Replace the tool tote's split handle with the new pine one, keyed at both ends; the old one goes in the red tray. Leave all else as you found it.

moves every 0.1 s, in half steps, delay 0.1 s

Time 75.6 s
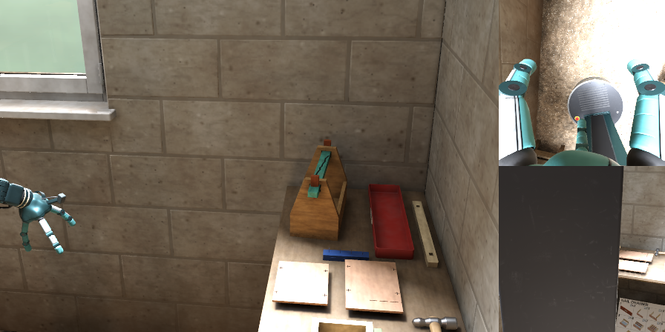C523 R348721640531595508455523414148t500416653i573542653m427542653e260647625

hold
R504494495t500506500i495497500m505497500
R508486486t500512500i490494500m510494500
R514472473495488491500t500511500i490494500m510494500
R518460461487470478500t500509500i491495500m509495500
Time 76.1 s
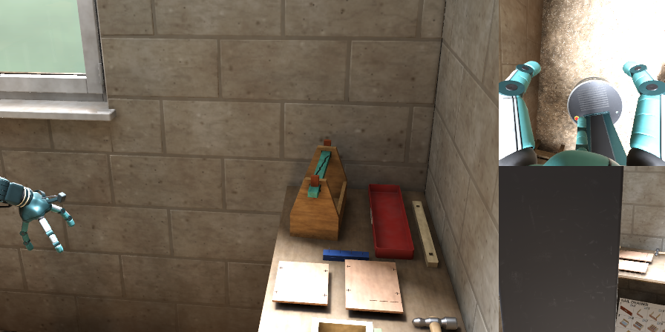C523 R348719639531595509455523414139t500422653i567539653m433539653e261647626

R521458454479458473500t500506500i491495500m509495500
R520460453471454475500t500505500i491495500m509495500
R520464455466452479500t500505500i491495500m509495500
R516468457464452482500t500507500i491495500m509495500
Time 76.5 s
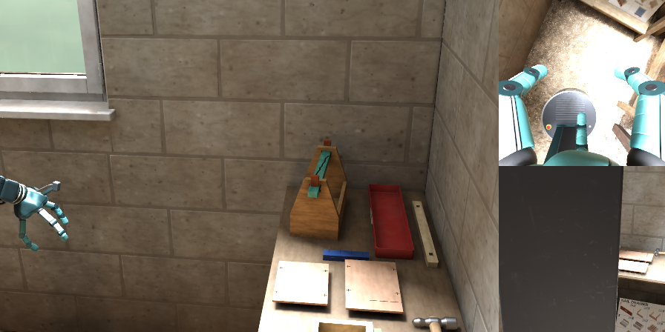C523 R353710628546589505487512402112t500433653i555532653m445532653e263647630

R513470459461452486500t500508500i491495500m509495500
R513472459460454489500t500508500i490494500m510494500
R512474462460454492500t500508500i490494500m510494500
R512474462458454493500t500508500i490494500m510494500
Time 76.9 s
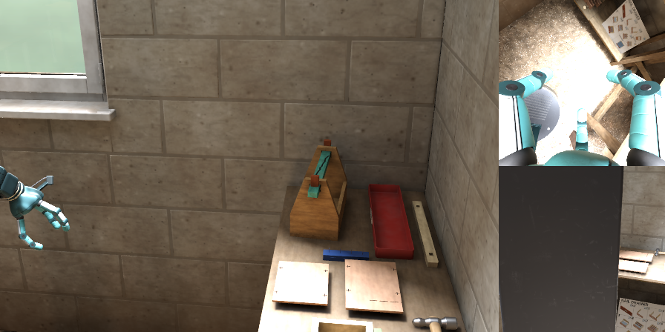C523 R356704620555584499521485403089t500442653i544525653m456525653e267648630

R510476463457456495500t500508500i490494500m510494500
R509476464457456498500t500508500i489494500m511494500
R510476466456456501500t500511500i489494500m511494500
R510478466454456502500t500512500i489493500m511493500
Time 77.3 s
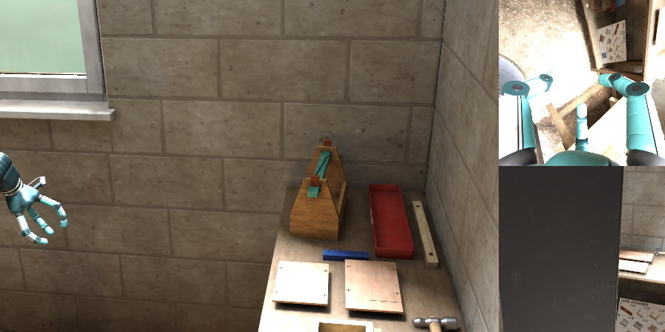C523 R358699612559580492549457424064t500452653i532518653m468518653e271649628

R510478466455456504500t500513500i493496500m507496500
R507478465456456505500t500513499i494497499m506497499
R507476465456456508500t500513499
R506476468455456511500t500505498i492495497m508495497
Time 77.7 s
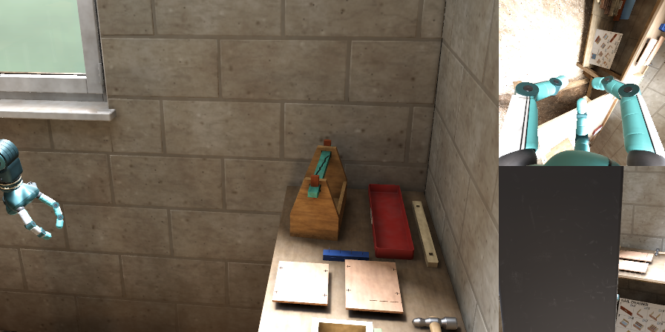C523 R360694605560578486569440461039t500469653i523513653m477513653e275650626

R506476468458456512500t500513495i479488490m521488490
R506474468458456512500t500503501i500500501m500500501
R506474468457456514500t500507498i494497497m506497497
R506472471458456516500t500515494i488493492m512493492
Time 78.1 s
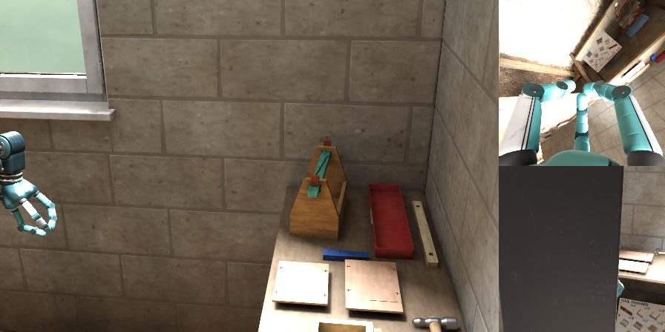C523 R361689598560578482579439499012t500479650i510506648m490506648e279650624

R507470470460456515500t500498502i507504503m493504503
R507470473461454517500t500493504
R507468473462454518500
R508464474463454520500
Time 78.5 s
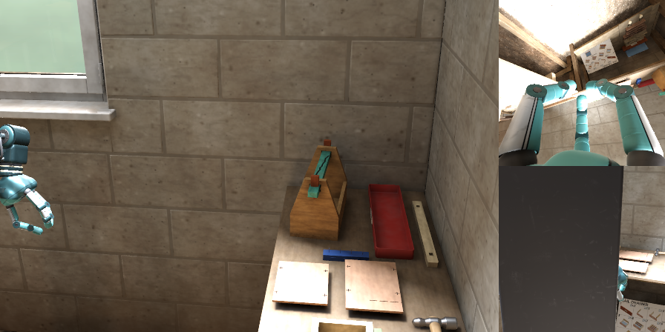C523 R363683592557579478578457546024t500478652i517510651m483510651e282650624

R508462474465452519500
R509462476465452519500
R509462476466452521500
R510458478467452522500
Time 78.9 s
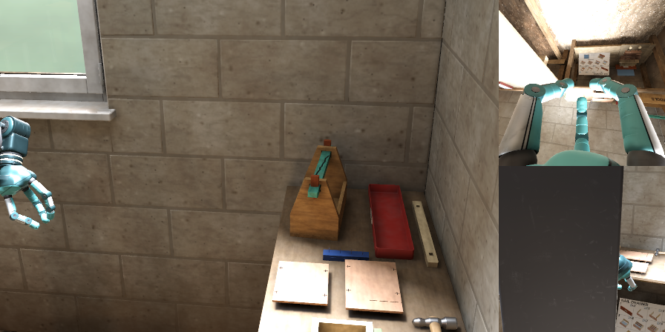C523 R364676587554581477563479575030t500476653i520512653m480512653e284650623

R509456476469450521500
R512454477470450523500
R512450477470450523500
R513446476472450524500
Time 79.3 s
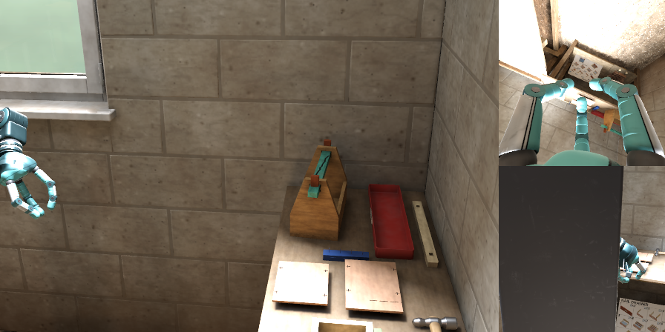C523 R366665581548584476529510595030t500476653i520512653m480512653e286650623

R515446475475450524500
R517444471478452525500
R514454473485462521500
R511470479492476514500
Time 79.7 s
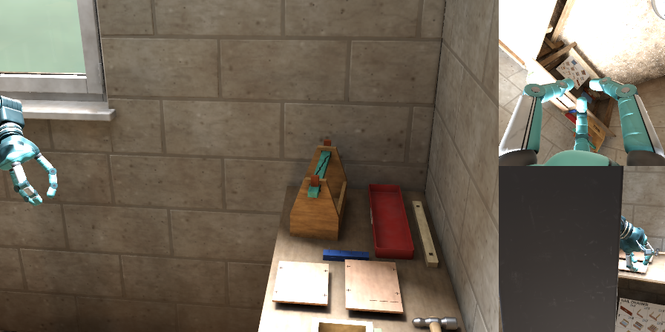C523 R370654576541588477492528596030t500476653i520512653m480512653e293649620

R504484488495488508500
R501492495498494504500
R499496498
hold
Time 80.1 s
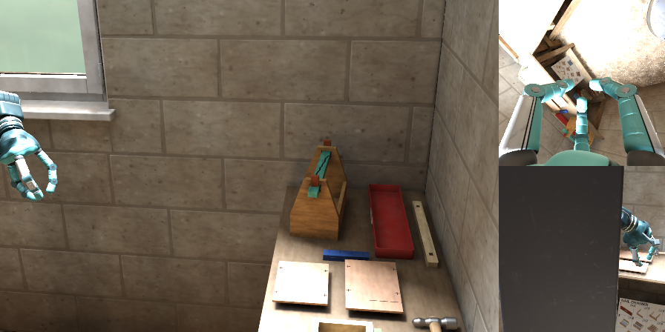C523 R370651573538590478482530594030t500476653i520512653m480512653e299648618

R500500500
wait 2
B502500500
B506500501
B511500501
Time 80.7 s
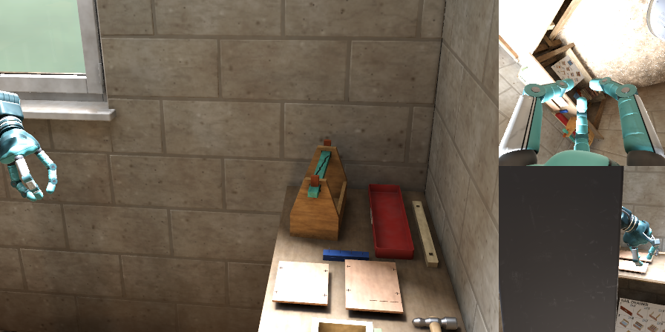C523 R371651573538590478482530594030t500476653i520512653m480512653e299648618

B517500502
B524500502
B530500503
B535500504
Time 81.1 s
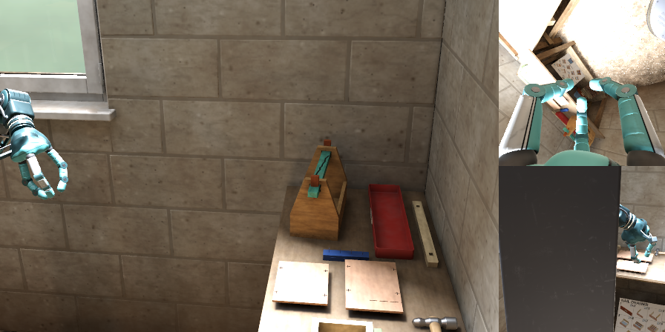C523 R378651576539590479482530594030t500476653i520512653m480512653e305648620

B540500505
B545500505
B550500505
B554500506
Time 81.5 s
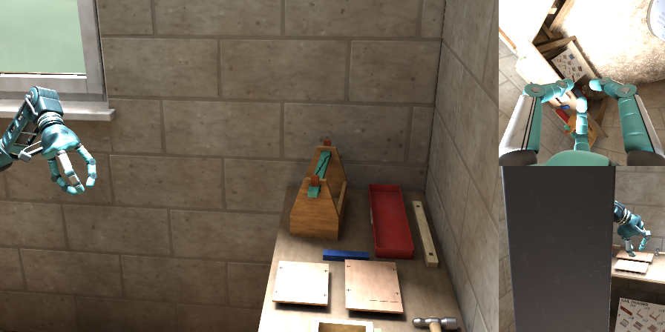C523 R395651581539590479481530593030t500476653i520512653m480512653e321648624

B559500506
B563500506
B566501507
B568501508
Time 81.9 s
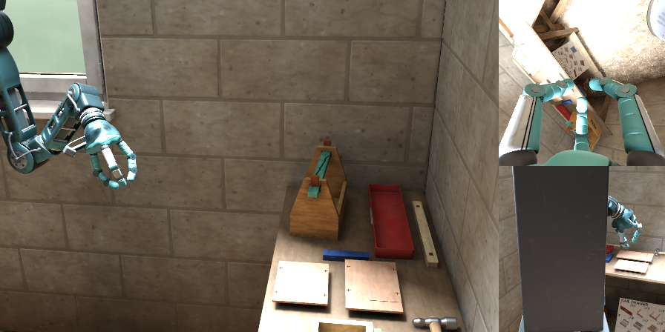C523 R420651590539590480479530593030t500476653i520512653m480512653e344648631

B571501507
B574500505
B576500506
B576501508
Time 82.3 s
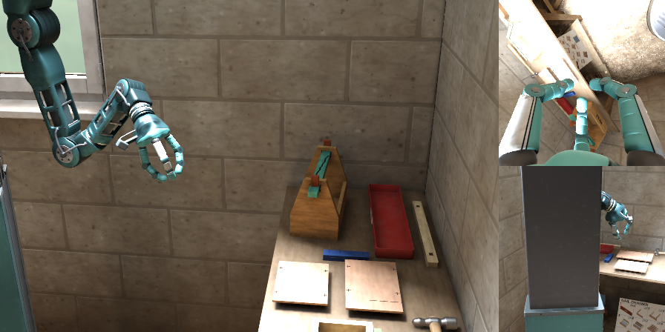C523 R450651601539590480477530593030t500476653i520512653m480512653e372648641

B577501509
B577501507
B578500506
B577501507
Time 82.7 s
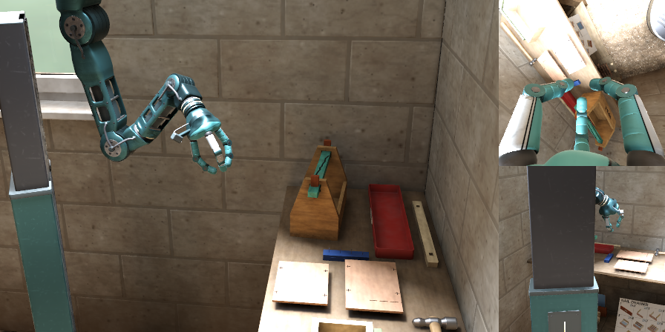C523 R482651613540590481475530592030t500476653i520512653m480512653e403648651

B576501507
B574501507
B572500506
B569500506
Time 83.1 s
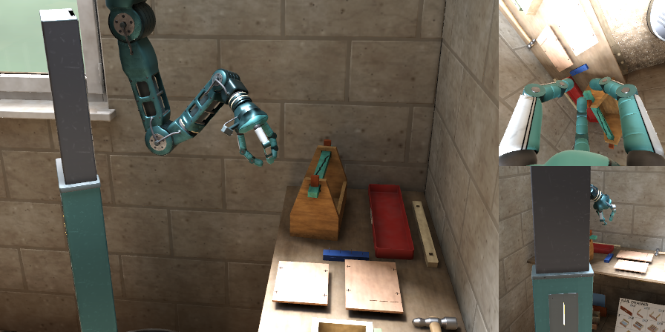C523 R512651626540590482473530592030t500476653i520512653m480512653e433648662

B567500507
B564501507
B560501507
B556500505
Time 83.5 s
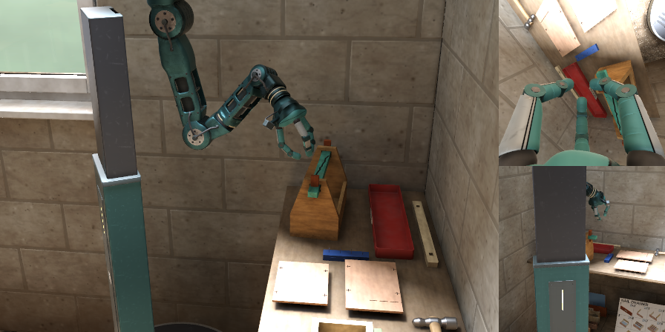C523 R536651636540590483472530591030t500476653i520512653m480512653e459648673

B551500503
B546500504
B541500505
B536500504
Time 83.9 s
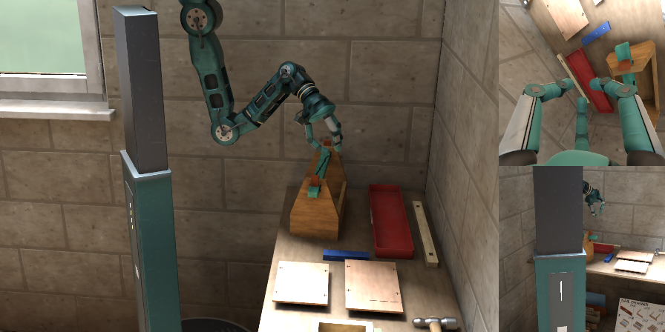C523 R559651647541590483470530591030t500476653i520512653m480512653e479648681

B531500503
B525500503
B520500502
B514500502
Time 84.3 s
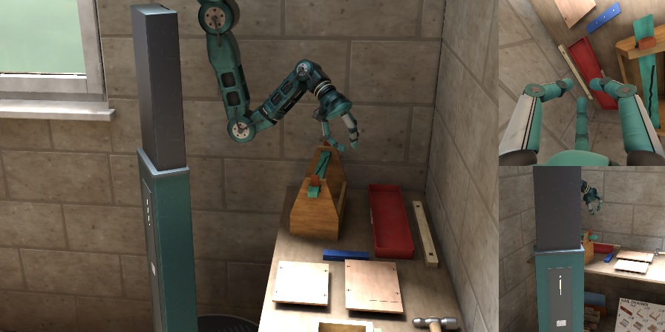C523 R570651653541590484469530590030t500476653i520512653m480512653e492648686

B507500501
hold
hold
hold
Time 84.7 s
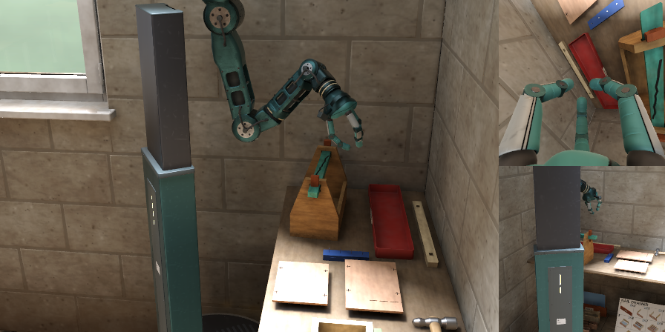C523 R573651654541590484469530590030t500476653i520512653m480512653e495648688

hold
hold
R491506501
R477512500
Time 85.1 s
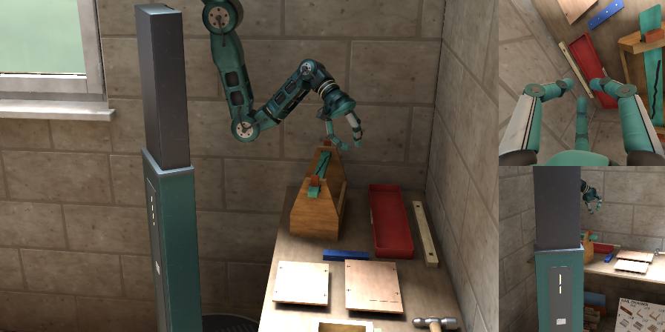C523 R572651654541590484469530590030t500476653i520512653m480512653e495648688

R452524499502502503500
R432534499505504509500
R417544499509508511500
R415548498510510513500
